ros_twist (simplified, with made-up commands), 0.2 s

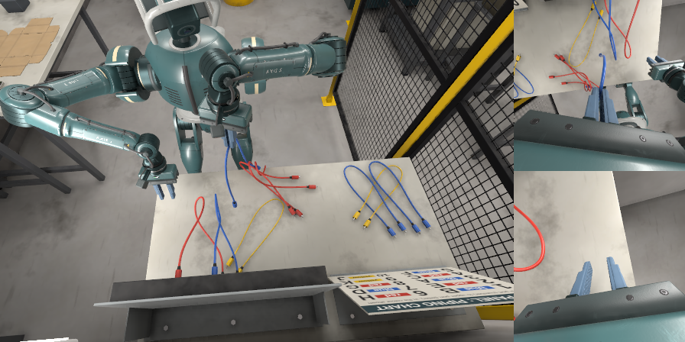R 407 -122 83, 34 0 -94, -1 -100 0, 28. L 403 130 361, 6 -2 -100, -37 -93 0, 5. Base. Camera 794 185 887, -49 1 -87, 7 100 -2

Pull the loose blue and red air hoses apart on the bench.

right_twist: {linear: {x: 0.000, y: 0.000, z: 0.000}, angular: {x: 0.00, y: 0.00, z: 0.00}}
right_gripper: {position: 0.028}
left_twist: {linear: {x: 0.000, y: 0.000, z: 0.000}, angular: {x: 0.00, y: 0.00, z: 0.00}}
left_gripper: {position: 0.000}
cmd_vel: {linear: {x: 0.000, y: 0.000}, angular: {z: 0.00}}
